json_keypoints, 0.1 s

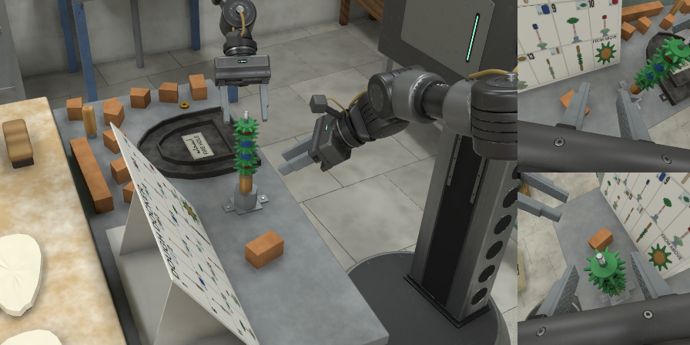R 506 -131 225, 33 69 -64, 90 -43 0, 66. L 508 22 212, 56 -53 -64, -69 -72 0, 34. Base. Camera 1104 833 985, -43 -65 -62, -84 54 2
{"right": {"points": [466.8, -214.6, 302.1, 467.6, -113.1, 225.2, 544.9, -149.6, 225.3]}, "left": {"points": [441.8, 85.4, 289.3, 490.0, 2.4, 212.4, 526.9, 41.3, 212.3]}, "base": [0.0, 0.0, 0.000]}

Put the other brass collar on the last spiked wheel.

{"right": {"points": [455.5, -252.3, 306.2, 467.5, -158.5, 227.0, 519.6, -182.8, 226.9]}, "left": {"points": [441.2, 84.7, 290.0, 489.4, 1.8, 213.0, 526.4, 40.7, 213.0]}}
